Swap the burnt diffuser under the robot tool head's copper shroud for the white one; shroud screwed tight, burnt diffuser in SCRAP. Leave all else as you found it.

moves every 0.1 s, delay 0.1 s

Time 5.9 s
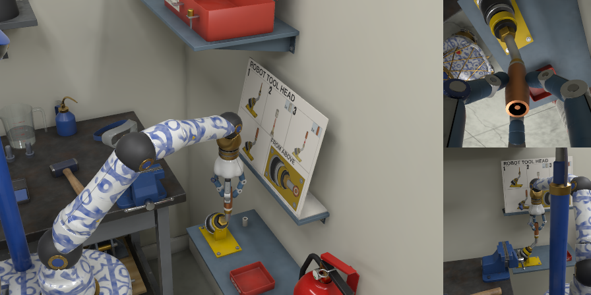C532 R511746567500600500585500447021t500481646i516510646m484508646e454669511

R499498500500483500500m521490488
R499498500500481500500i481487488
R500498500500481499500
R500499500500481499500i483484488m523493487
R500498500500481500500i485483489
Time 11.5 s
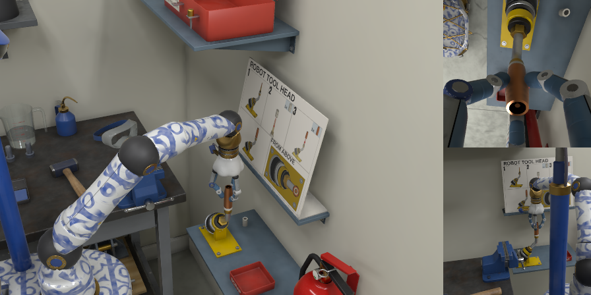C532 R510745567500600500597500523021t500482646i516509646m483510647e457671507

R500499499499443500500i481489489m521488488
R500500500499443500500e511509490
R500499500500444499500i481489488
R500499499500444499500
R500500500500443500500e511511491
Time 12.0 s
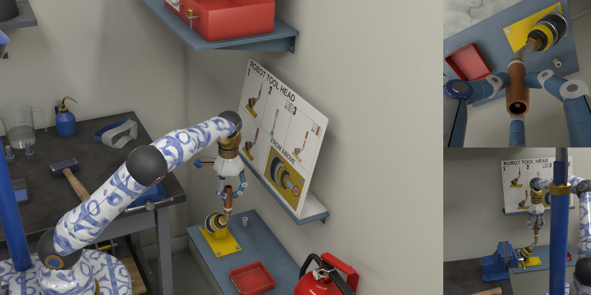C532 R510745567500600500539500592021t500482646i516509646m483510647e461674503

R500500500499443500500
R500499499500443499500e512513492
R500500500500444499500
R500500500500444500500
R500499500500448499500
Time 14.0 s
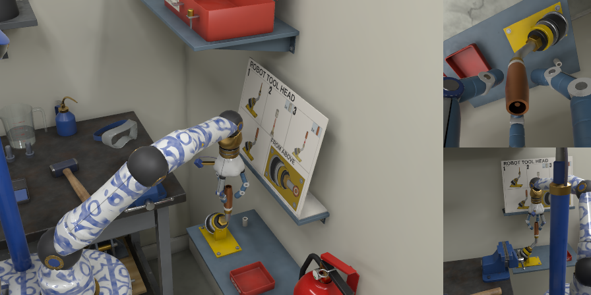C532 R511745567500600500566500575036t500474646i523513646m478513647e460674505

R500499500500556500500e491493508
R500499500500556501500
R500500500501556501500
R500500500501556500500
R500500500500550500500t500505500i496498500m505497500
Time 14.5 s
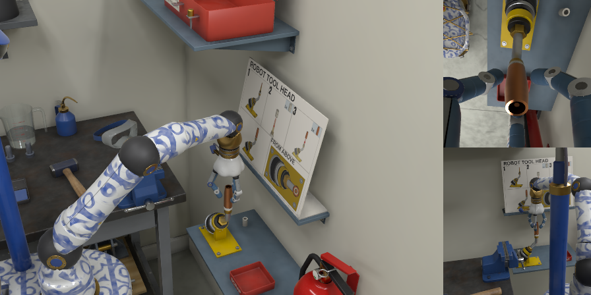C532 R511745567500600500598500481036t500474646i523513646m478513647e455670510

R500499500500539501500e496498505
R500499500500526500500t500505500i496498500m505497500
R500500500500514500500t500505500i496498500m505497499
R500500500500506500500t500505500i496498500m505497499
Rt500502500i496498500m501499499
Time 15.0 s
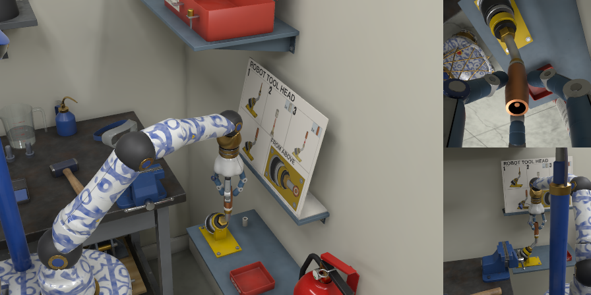C532 R511745567500600500582500442025t500480647i518511646m483511647e454669511

Rt500499499i496497500
R500500500t500505498i496497498m506496497
Rt500511495i489494494m514492493
Rt500514495i487492492m517490492
R500500500500498500500m515490492
R500499500500487500500i487493493
R500499500500474499500
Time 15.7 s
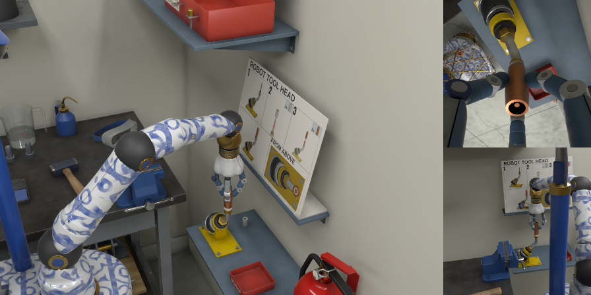C532 R511745567500600500582500442021t500482647i516509646m484510647e454669511

R500499500500460499500i487492493
R500499500500450500500t500513494i486491492m516491491e509506491
R500500500499445500500t500514493i485490491m519490490
R500500500499443499500t500516492i483489489m521489488
R500499500500443499500t500517492i482488489m521488488e509507490
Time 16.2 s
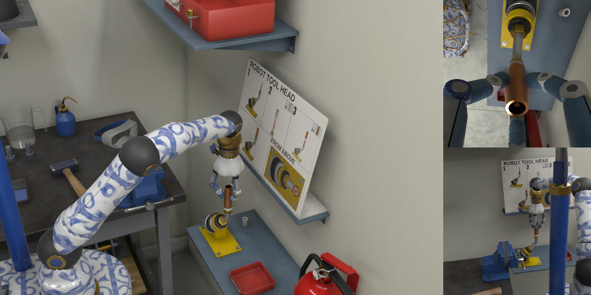C532 R511745567500600500599500513021t500482647i515509646m484509647e457671508

R500499500500444500500
R500499500500444499500
R500500500500443499500e510509490
R500500500500443499500
R500500500499443500500
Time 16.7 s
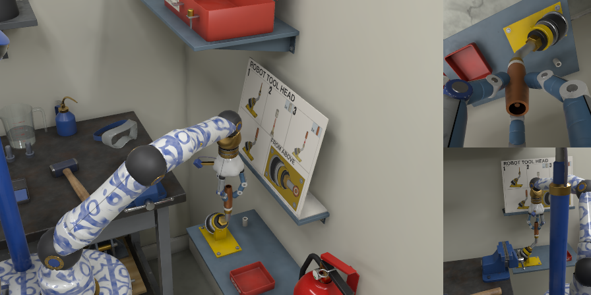C532 R510745567500600500529500596020t500482647i515509646m484509647e462676502

R500500500499444499500e511511492
R500500500500444499500
R500500500500444500500
R500500500499445500500
R500500500500453499500e509511494
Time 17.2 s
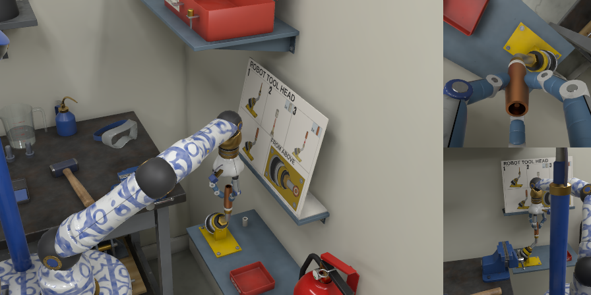C532 R511745567500600500433500574020t500482647i515509646m484510647e468682499

R500500500500463499500t500512494i486491492m516490491
R500500500500481500500t500504499i495497498m506497498
R500500500500498500500t500499500i501500500m500501500
R500500500500513500500t500499500i501501500m499501500
R500500500500525500500t500498500i501501500m499501500
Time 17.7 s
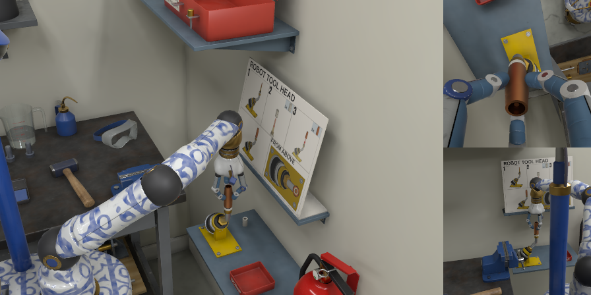C532 R511745567500600500409500541022t500481647i516510646m483510647e469684498

R500500500500539501500t500498500i502501500m498500500
R500500500501551501500t500495499i504503499m495502499e493491505
R500499500501555501500t500495499i505503499m494502499
R500500500500556501500t500496500i504502500m496502500
R500499500500556501500e490489508
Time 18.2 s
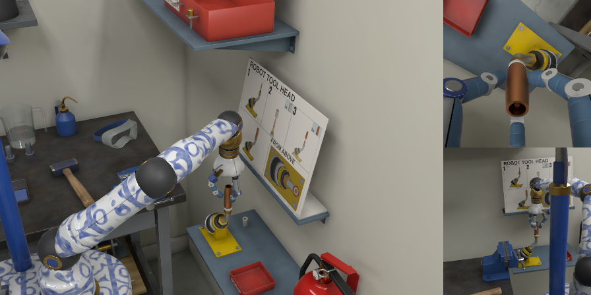C532 R511745567500600500469500595034t500475646i521513646m478513646e465678501

R500499501500556500500
R500500500500556500500
R500500500501556501500e491492507
R500499499501557501500
R500499499501556501500
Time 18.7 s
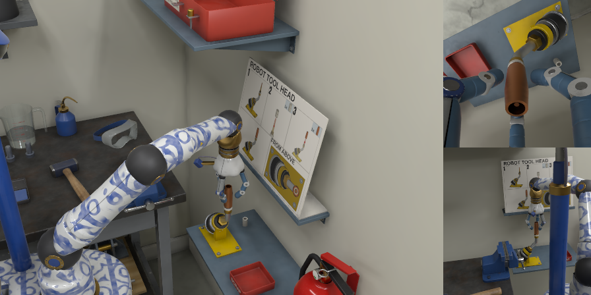C532 R511745567500600500558500582037t500474647i523513646m477514647e460674504

R500499500500556500500e492493508
R500500500500556500500
R500500500501556501500
R500499500501554501500t500503500i498499501m503498500
R500499500500545500500t500506500i496498501m505497500
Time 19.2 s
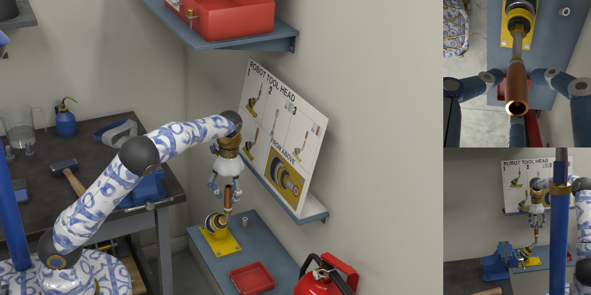C532 R511745567500600500600500492037t500474647i523513646m477514647e456670509

R500500500500533500500i496498500m505497500
R500500500500520500500t500506500i495497500m505497500
R500500500500510500500t500506500i495497500m505497500e501501499
Rt500501500i495497500m505497500
Rt500502499i498499499m503498499
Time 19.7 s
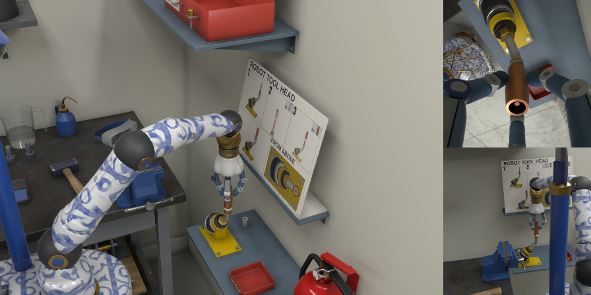C532 R510745567500600500581500441024t500481648i517510648m483511648e454669511

Rt500508496i491495495m510494495
R500500500t500515493i483491490m517490490
R500500500500498500500t500519491i479488487m521487486
R500499500500487500500
R500499500500474500500m520487487
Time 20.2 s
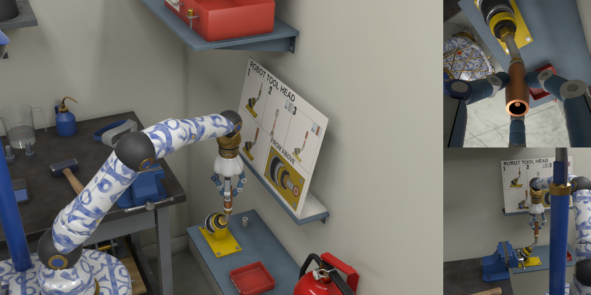C532 R511745567500600500585500448021t500482647i516510646m484509647e454669511

R500499500500460499500
R500499500500450499500t500517492
R500499499500445499500e509506490
R501499499499443499500i482487489m522489488
R501499499499443499500
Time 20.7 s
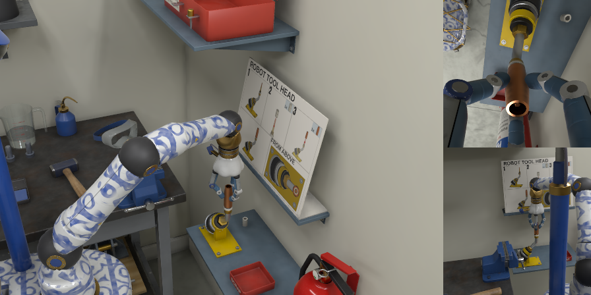C532 R511745567500600500594500534020t500482647i515510646m483509647e457672507

R501499500500444500500
R501499499500444500500e512509490
R501499500500443499500
R500499500500443499500
R500499500499444499500e511511492
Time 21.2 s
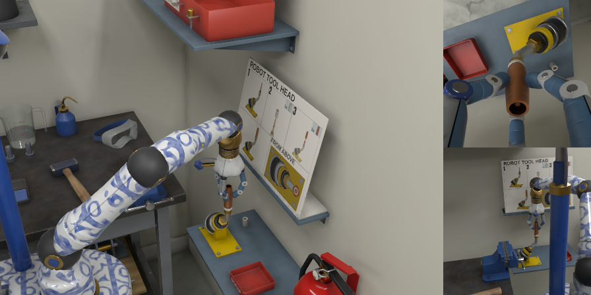C532 R511745567500600500519500598020t500482647i515510646m484509647e462676502

R501500500499444499500
R501500500500444499500
R500499500500443499500i482486488m521489487
R500500500500445499500e511513494
R500500500500453499500
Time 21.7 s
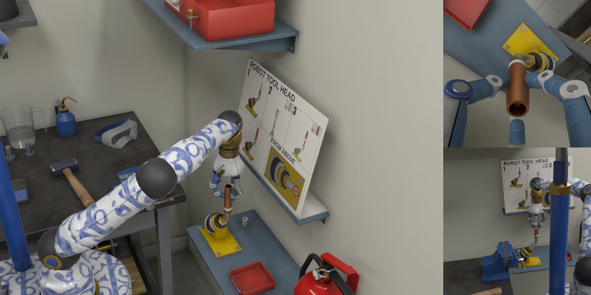C532 R511745567500600500433500574020t500482647i516510646m484509647e467680499

R500499500500464500500t500513494i486490492m517491491
R500500500500481500500t500504499i495496498m506497498
R500500500500497500500t500499500i501500500m499500500
R500500500500513500500t500499500i501501500m499501500
R500500500500525500500t500498499i501501499m499501499
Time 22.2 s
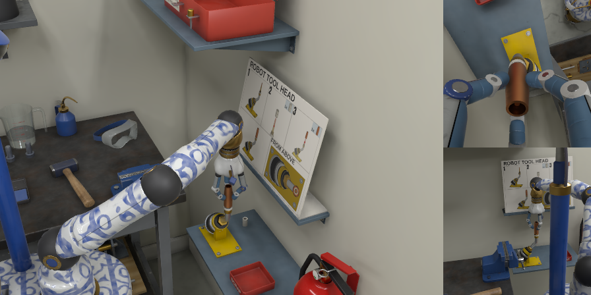C532 R511745567500600500410500543024t500481647i517510647m482510648e469684497

R500500500500539501500t500498499i501501499m498501499e494493504
R500500500500550501500t500495500i504503500m495502500
R500499500500556501500t500495500i505503500m495502500
R499499500500557501500e491489506
R500499500500556501500i502500500
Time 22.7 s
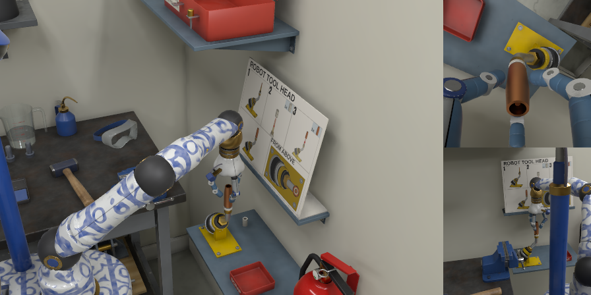C532 R511745567500600500480500598035t500475647i522513646m478513647e465678501

R500500500500556501500
R500500501501556500500
R500499500500556500500e490492507
R500499499500556501500
R500500500501556501500
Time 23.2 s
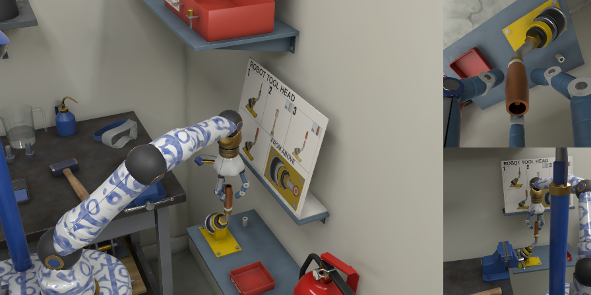C532 R511745567500600500566500575036t500474646i523513646m477513647e460674504

R500499500501556500500
R500499500500556500500e492494508
R500500500500556501500
R500500500501554501500t500502500i498499500m503498499
R499499500501545500500t500505500i496498500m505497499
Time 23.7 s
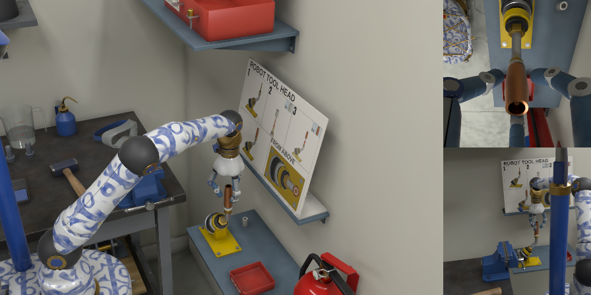C532 R511745567500600500598500482036t500474646i523513646m477513647e456671509

R499499500500533500500m505497500
R500500500500520500500t500505500i496498500m504498500
R501500500500509500500t500505500i496498500m504498500
R500500499500503500500t500505500i496498500m502499500
Rt500499500i496498500m500500499
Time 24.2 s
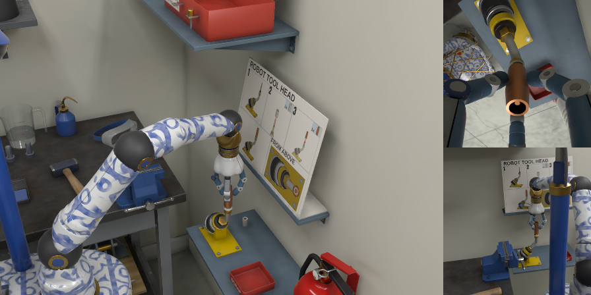C532 R511745567500600500581500442025t500480647i518510647m482510647e453669512

Rt500504498i496498498m505497498
Rt500510495i489494494m512493494
R500500500500498500500t500514494i486492492m515491493
R500499500500487500500
R500499500500474500500t500512495i486492493m514492493
R500499499500460499500e507504491
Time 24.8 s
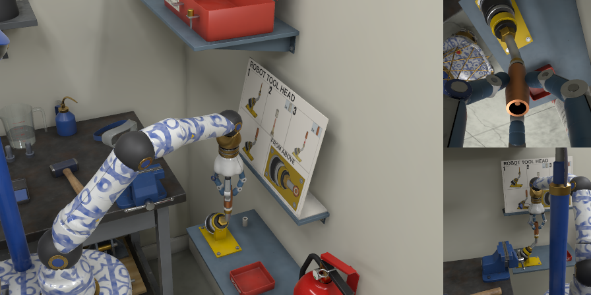C532 R510745567500600500585500448021t500482646i516509646m483510646e453669511

R500499499500450499500t500513494i485491492m516491492
R501499499499445499500t500514493i483490490m518490490
R501499500499443499500t500516492i481489488m519489489
R501499500500443500500e511508490
R501500499500443500500
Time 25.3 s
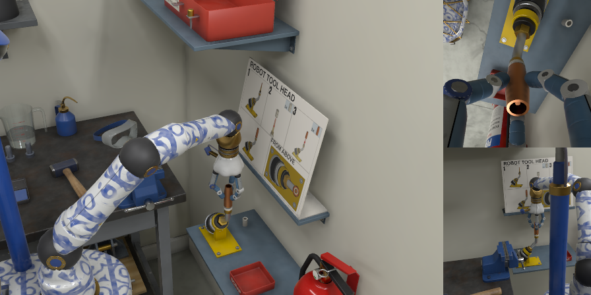C532 R511745567500600500590500543021t500482646i516509646m484509646e458672506

R501499499500444499500i481489489
R501499500500444499500e510509491
R501500500499443499500
R501500500499443499500
R500500500500444499500m517487489e511511492
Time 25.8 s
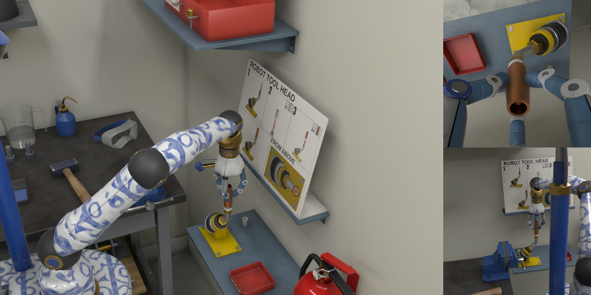C532 R511745567500600500519500598021t500482646i517509646m485510646e463676502

R501500500500444500500
R501500500500443499500
R500500500500445499500e510512494
R500500500500453499500
R501500500499464499500t500512494i485491492m514491492
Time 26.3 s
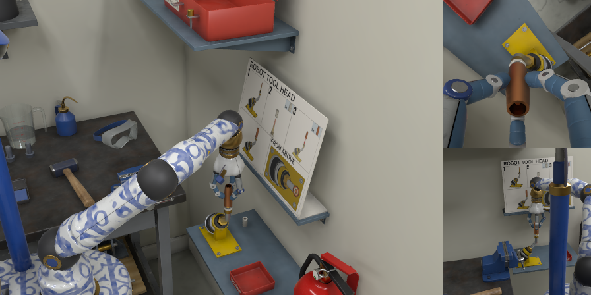C532 R511744567500600500426500567021t500482646i516509646m484509646e468682499

R500500500500481499500t500504499i495497498m505497498
R500500500500498500500t500499500i501500500m500501500
R500500500500513500500t500499500i501500500m499500500
R500500500500525501500t500498500i502501500m499500500e498497502
R500500500500540501500t500498500m498500500
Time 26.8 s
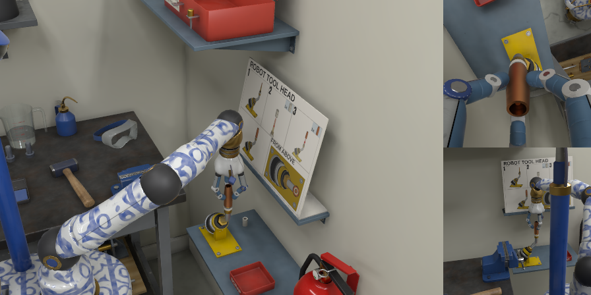C532 R511744567500600500412500547024t500481647i518510646m483511647e469683498

R500500500500551501500t500494500i504503500m495502500
R500499501500555500500m495502500
R500499500500556500500e491490505
R500499500501556501500
R499500500501556501500
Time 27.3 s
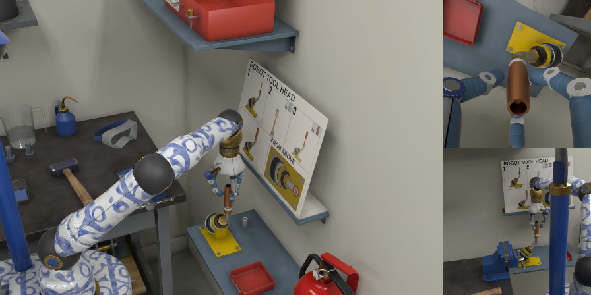C532 R511744567500600500490500600035t500474647i522513646m478513647e464677502

R500500500500556501500
R500499500500556501500
R500499500501556500500e491492507
R500499500501556500500
R500500500501556501500
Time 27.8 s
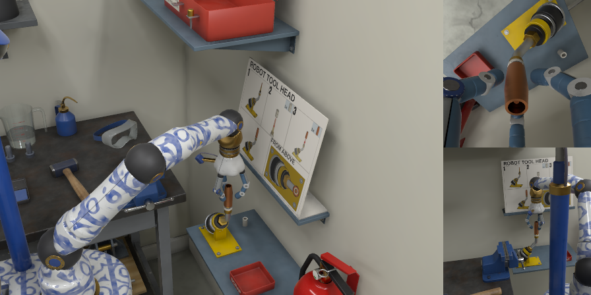C532 R511744567500600500573500568036t500474647i523513646m477513647e459673505

R500500500500556501500
R500499500500556501500e492494508
R500499500500554500500t500503500i498499500m503498500
R500500500500545500500t500505500i496498500m505497500
R499500500501533500500t500505500
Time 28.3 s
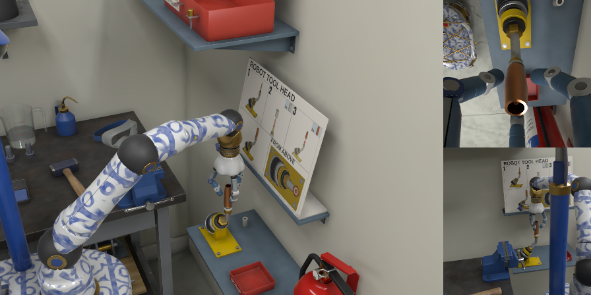C532 R511744567500600500596500473035t500475647i522513646m477513647e455670510

R500500499501520500500t500505500i496498500m505497500
R500499499500509500500t500505500i496498500m505497500
R500500500500503500500t500501500i496498500m505497500
Rt500500499i496497500m501500499
Rt500502499i499499500m503498499
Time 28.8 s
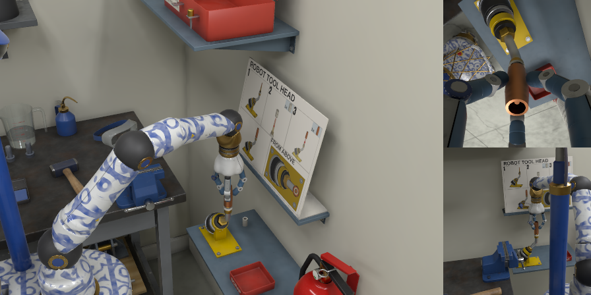C532 R511744567500600500581500442024t500480647i517510647m483510648e453669511

Rt500509497i492496496m510494495
Rt500514494i486493492m516490491
Rt500514494i486492492m516490491
hold
R501500500
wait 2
R500500500500488500500t500515494i484491491m518488490
R500500500500473500500t500516492i482490489m520487488e506504494
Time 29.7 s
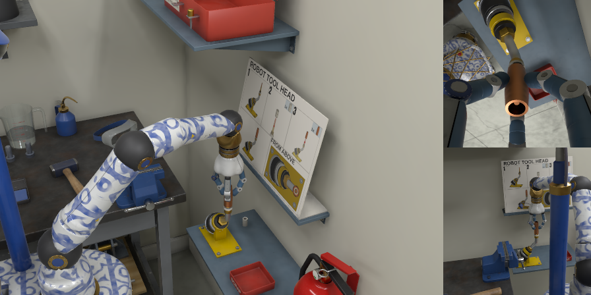C532 R511745567500600500585500447021t500482647i515509646m484509647e453669511

R501500500499459499500t500515494i484490491m519489490
R501500500499449499500t500516492i483489489m521488488
R500500500500444499500t500517492i482488489m522488487
R500500499500443500500e510507489
R501500499499442499500
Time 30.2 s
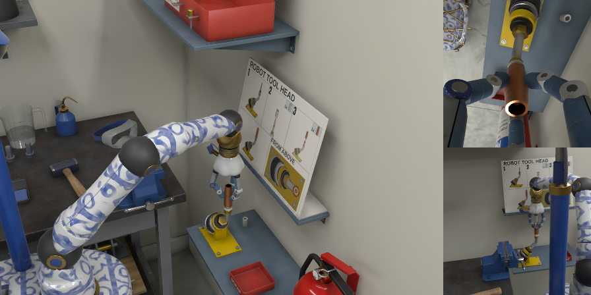C532 R511744567500600500594500534020t500482647i515509646m484509647e458672507

R501500500499442499500
R500500500500443499500
R501500500500443500500e512511490
R501500500499443500500
R501500500500443499500
